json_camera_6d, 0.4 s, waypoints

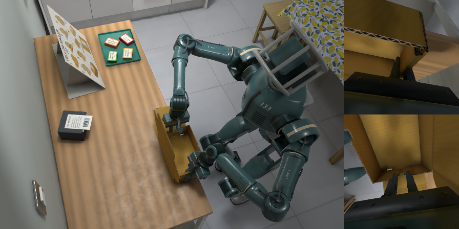R 10 69 1449, -8 56 83, -93 25 -26, 23. L 60 273 1366, -55 60 58, 34 80 -50, 9. Base. Camera 2120, 6 -55 -83
{"right": {"position": [0.010, 0.069, 1.449], "rotation": [0.350, 0.793, -0.499, -0.933, 0.247, -0.262], "gripper": 0.023}, "left": {"position": [0.060, 0.273, 1.366], "rotation": [0.764, 0.079, 0.640, 0.339, 0.795, -0.503], "gripper": 0.009}, "base": [0.000, 0.000, 0.000]}

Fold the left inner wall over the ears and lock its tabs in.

{"right": {"position": [0.010, 0.073, 1.455], "rotation": [0.353, 0.794, -0.495, -0.932, 0.256, -0.255], "gripper": 0.024}, "left": {"position": [0.059, 0.289, 1.393], "rotation": [0.769, 0.074, 0.635, 0.339, 0.795, -0.503], "gripper": 0.008}, "base": [0.000, 0.000, -0.001]}
